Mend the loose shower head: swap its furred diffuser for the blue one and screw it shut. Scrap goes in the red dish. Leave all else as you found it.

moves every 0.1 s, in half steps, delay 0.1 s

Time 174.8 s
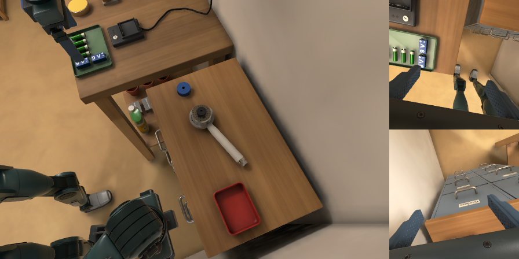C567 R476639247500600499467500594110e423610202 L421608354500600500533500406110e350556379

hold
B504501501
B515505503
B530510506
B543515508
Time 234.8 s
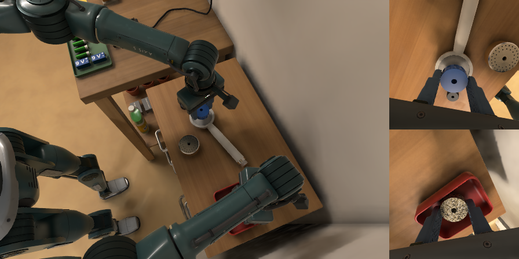C567 R521652258478596484501484401042e468591232 L499645322500600500421500438043e427576341

L500510500
L500512500
L500512500
L500512500
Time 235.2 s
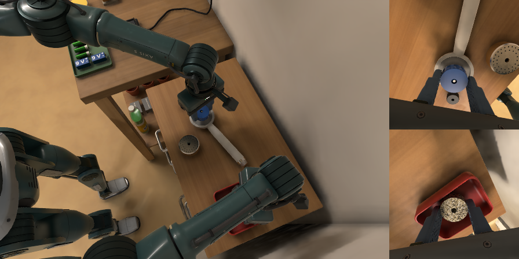C567 R521652258478596484501484401042e468591232 L499647322500600500421500438043e427578340

L500510500
L500510500
L500510500
L500510500
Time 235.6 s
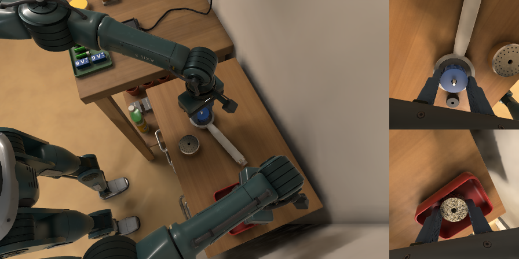C567 R521652258478596484501484401042e468591232 L499649322500600500421500438043e427579339

hold
hold
hold
R500502500500500500510 L502500500500500500528
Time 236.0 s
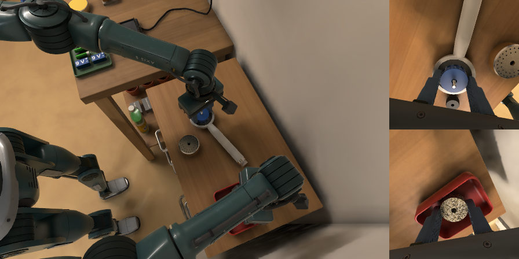C567 R521652258478596484501484401042e468591232 L499650322500600500421500438043e427579338

R500502500500500500509
hold
hold
hold
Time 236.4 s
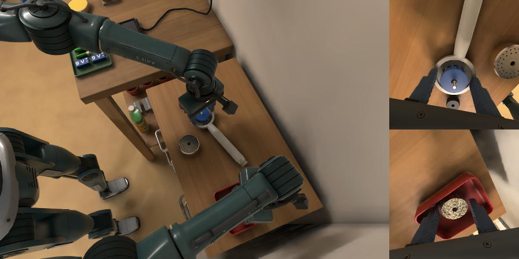C567 R521653258478596484501484401051e468591232 L499650322500600500421500438065e427579338

hold
R500496500 L500498500
R500486500 L498486500
R500472500 L498470500
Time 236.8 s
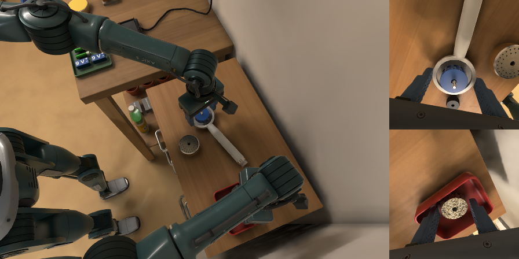C567 R521652258478596484501483401051e468591231 L499650322500600500421500438071e427579339

R500456502 L500454498
R502450506500504500500 L494450486500504502500
R502460520502516498500 L479466458500512500500
R501478536504528494500 L463484431500518500500
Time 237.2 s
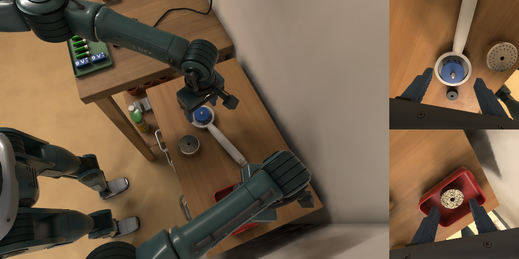C567 R521643259478596484499484401051e469588230 L498641320500600500420500440071e427574344

R501492546506532492500 L457496423500520500500
R503498548506534490500 L461500429500518500500
R501502546504536490500e500502512 L473508450500512500500
R503502546504536490500 L484510472498506502500
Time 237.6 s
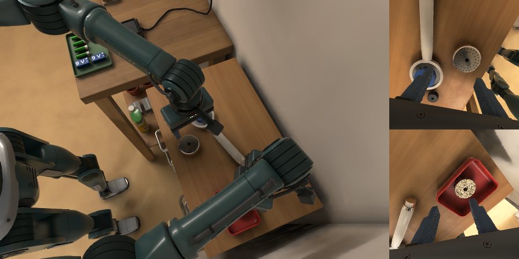C567 R521641269481598493474488404051e468589233 L490640305500600500413501451071e427574345

R503500548504534490500
R503500548504534490500
R503500546502536490500 L500500500500500500500
R505502546502536490500
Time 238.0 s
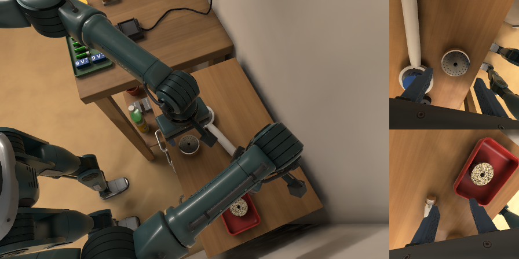C567 R522641279488599500450493414051e468590236 L489641303500600500412499452071e427575345

R503502546500534490500
R503502544500534490500
R503506542500532490500
R503512534500526492500
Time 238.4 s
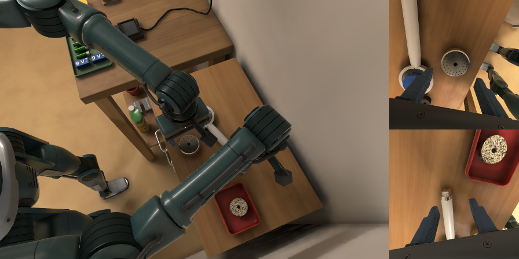C567 R523642288495600502429498430051e466590242 L489641303500600500412500452071e427575345

R502520520500516494500
R502522508498508498500
R500514502
R500504500500500500500
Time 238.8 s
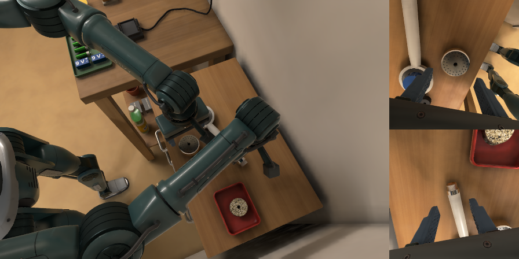C567 R523646292499600501422500438051e465591245 L489641303500600500412500452071e427575345

hold
hold
R500508500 L502514494
R498520498 L504528490
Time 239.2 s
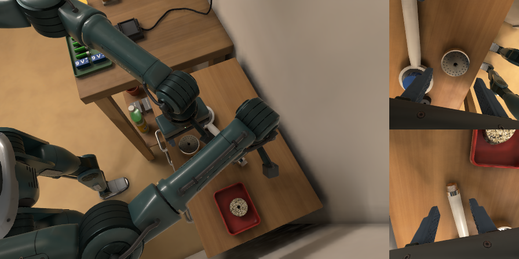C567 R523646292499600502422500438051e465591245 L489641303500600500412500452071e427575344

R496536498 L504546488
R498544498 L504554492
R498538500 L502550494
R500524500 L502532498
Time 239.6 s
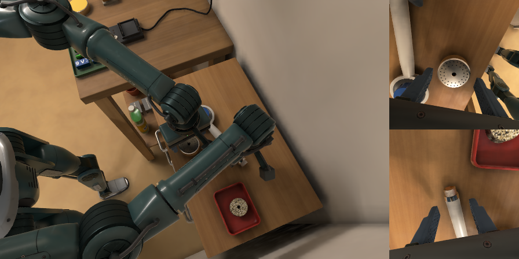C567 R523654292498600502422500438051e464593246 L489651300499600500412499452071e427581338

R500512500 L500514500
L500504500
R500500500
L500500500
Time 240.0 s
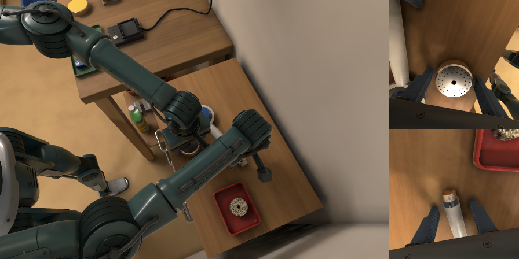C567 R523656292499600502422500438051e463594246 L490654300500600500412500453071e427581337

R500500498500500500460 L500500500500500500480
R500498500500500500460
R500498500500500500460 L500498500
R502498502500500500460 L500490500
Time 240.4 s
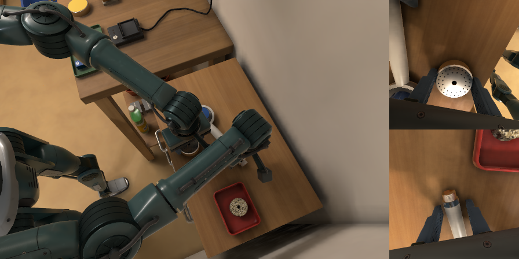C567 R523656292499600502422500437031e464594246 L490654300500600500412500453057e427581337

R502498500 L500476502
L500454500500500500491
L502438502
L508432518500496500500
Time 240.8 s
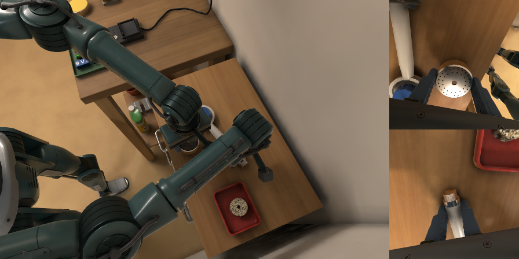C567 R523656292499600501422500438023e464593246 L490645300500600500412500453057e427577340

L517440540500492500500
R500500502 L529462564500486500500
L535488579500482500500
L535502579500482500500
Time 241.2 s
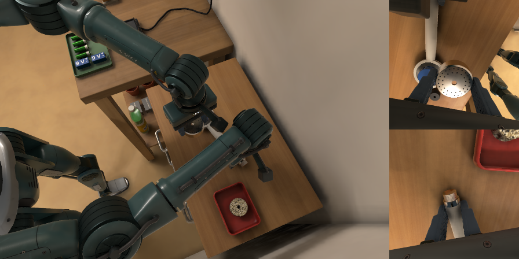C567 R523656292499600502422500437023e464593246 L495637313500600500417500444057e428572345

L529508564500484500500
L517516538
L508520516502496500500
hold
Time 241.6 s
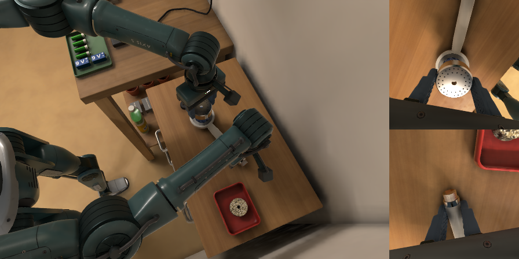C567 R523656292499600502422500437023e464593247 L499640322500600500421500438057e428574342

L500504500
L500500500
hold
hold
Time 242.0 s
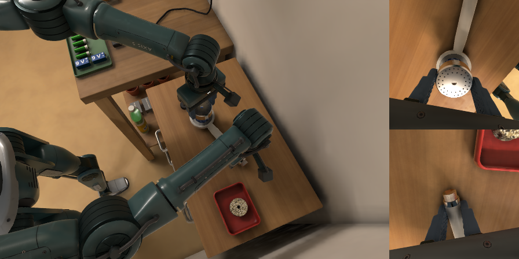C567 R523656292499600502422500437023e464593247 L499640322500600500421500438057e428574342

L500500500
L500502502
L498504502
L498506500
L500508500
L500510500
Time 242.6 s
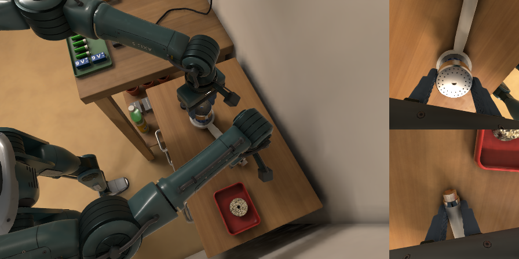C567 R523656292499600502422500438023e464593247 L499641322500600500421500438057e428575342

L500512500
L500512500
L500510500
L500510500
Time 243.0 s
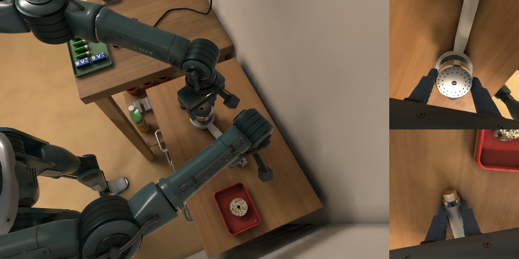C567 R523656292499600502422500438023e464593247 L499644322500600500421500438057e428576341

L500510500
L500510500
L500510500
L500512500
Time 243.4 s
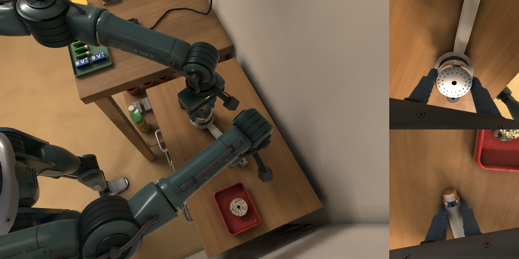C567 R523656292499600502422500438023e464593247 L499646322500600500421500438057e428577339

L500512500
L500510500
L500510500
L500510500
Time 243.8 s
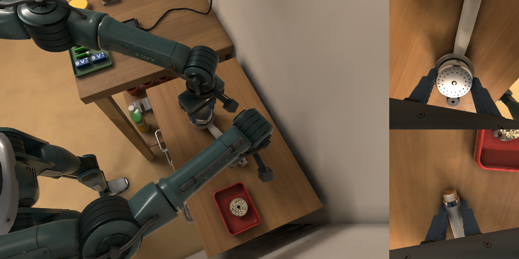C567 R523656292499600502422500438023e464593247 L499648322500600500421500438057e427578338

L500510500
L500508500
hold
hold
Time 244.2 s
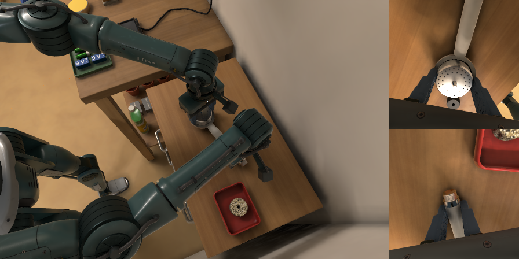C567 R523656292499600502422500438023e464593247 L499650323500600500421500438057e427579336

L498502500500500500511
hold
L500502500
hold
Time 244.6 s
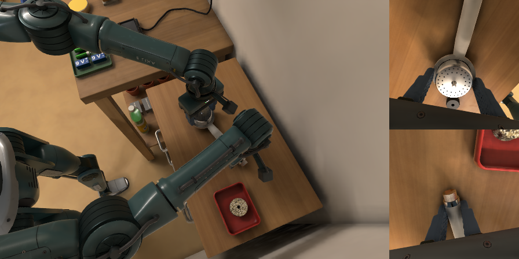C567 R523656292499600502422500438023e464593246 L499650323500600500421500438068e427579337

L500498500
L500488500
L500476502
L498460502
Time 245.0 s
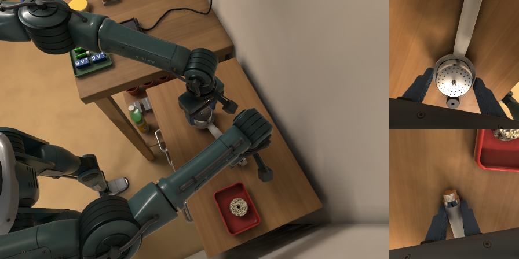C567 R523656292499600502422500438023e464593247 L499648322500600500421500438068e427578339

L494452506
L476462524
L455480543
L441496555
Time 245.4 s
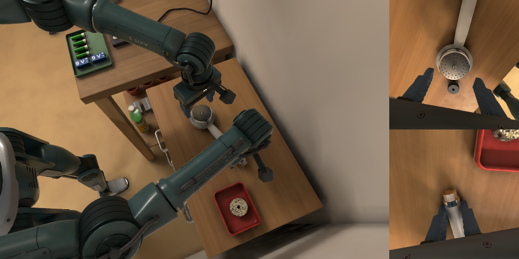C567 R523656292499600502422500438023e464593247 L494641327500600501421500438068e425574354

L439504553
L455512539
L476520520
L492516506
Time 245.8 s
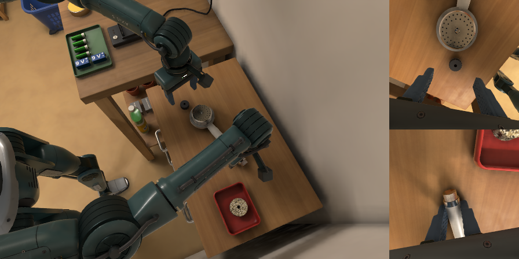C567 R523656292499600502422500438023e464593247 L485643335500600500422500438068e419575369

L498508502
hold
hold
L502512496500500500475
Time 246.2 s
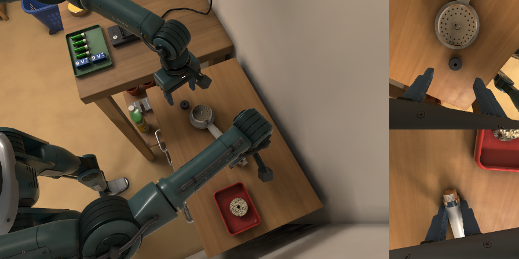C567 R523656292499600502422500438023e464593247 L484644336500600500422500438068e418575369

L506526492
L506542490
L506550492
L502544494
